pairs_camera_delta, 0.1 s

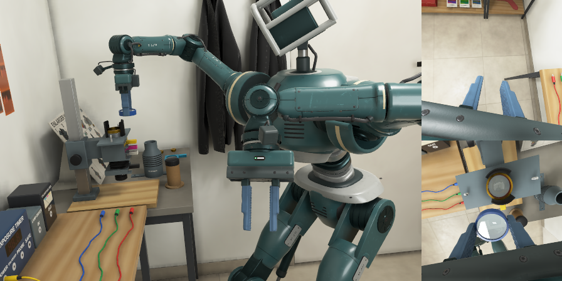R -271 -98 1324, 4 96 26, -7 -26 96, 55. L 82 139 678, -4 97 -23, -98 1 22, 32. Base. Camera 562, -7 -96 -27

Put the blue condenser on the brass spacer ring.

R: position x=-41 y=-1 z=+18 rotation rx=+0.7 ry=+0.5 rz=-1.9 grip=-9 | L: position x=+0 y=+0 z=+0 rotation rx=-0.1 ry=+0.0 rz=+0.0 | base forward=+0 left=+0 turn_left=+0.0
